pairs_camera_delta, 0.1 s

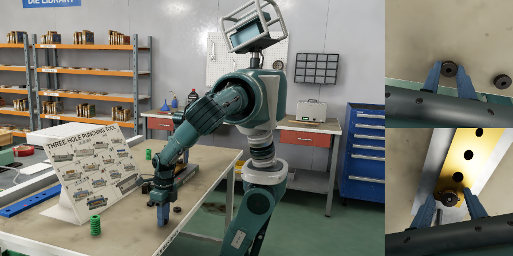R -60 158 1589, -2 98 20, -97 3 -26, 52. L -99 314 1124, -3 98 21, 38 -18 91, 28. Base. Camera 561, 2 -98 -21

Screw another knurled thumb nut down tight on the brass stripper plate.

R: position x=+0 y=-7 z=-1 | L: position x=+0 y=-4 z=+0 grip=-28 | base forward=+0 left=+0 turn_left=+0.0
